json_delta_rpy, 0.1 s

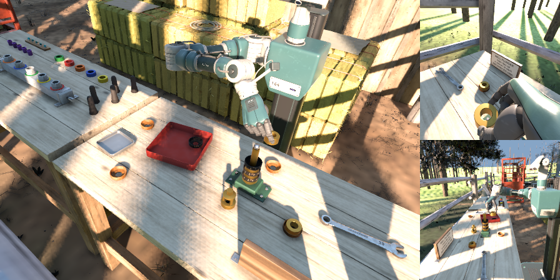R 453 110 197, -26 47 -84, 87 49 1, 25, tips 15 19 124, 15 74 125, 6 45 63, -10 42 56, -22 42 51. Base. Camera 1125 300 731, -65 -40 -65, -56 83 5

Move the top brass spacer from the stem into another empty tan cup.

{"arm": {"position": {"x": -9.7, "y": 3.1, "z": -24.5}, "grip": 0.11}}
